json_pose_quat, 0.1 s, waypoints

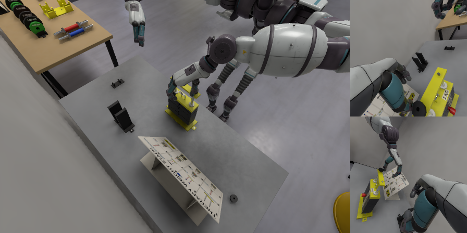R 702 -276 389, 20 23 -95, 60 74 31, 27, tips 24 26 134, 25 91 135, 9 55 93. L 737 27 325, -1 1 -100, -86 51 1, 56, tips 12 -20 153, 33 -96 155, 9 -97 155. Base. Camera 1088 295 881, -38 -33 -87, -70 72 3
{"right": {"position": [0.702, -0.276, 0.389], "rotation": [0.057, 0.329, 0.931, 0.146], "gripper": 0.027, "thumb": [0.024, 0.026, 0.134], "index": [0.025, 0.091, 0.135], "middle": [0.009, 0.055, 0.093]}, "left": {"position": [0.737, 0.027, 0.325], "rotation": [0.001, 0.493, -0.870, -0.004], "gripper": 0.056, "thumb": [0.012, -0.020, 0.153], "index": [0.033, -0.096, 0.155], "middle": [0.009, -0.097, 0.155]}, "base": [0.000, 0.000, 0.000]}

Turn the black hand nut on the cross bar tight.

{"right": {"position": [0.701, -0.277, 0.390], "rotation": [0.057, 0.329, 0.931, 0.147], "thumb": [0.024, 0.025, 0.134], "middle": [0.009, 0.055, 0.092]}, "left": {"position": [0.717, 0.011, 0.325], "rotation": [-0.002, 0.493, -0.870, -0.003], "gripper": 0.054, "thumb": [0.022, -0.023, 0.153], "index": [0.033, -0.097, 0.155]}, "base": [0.001, 0.000, 0.000]}
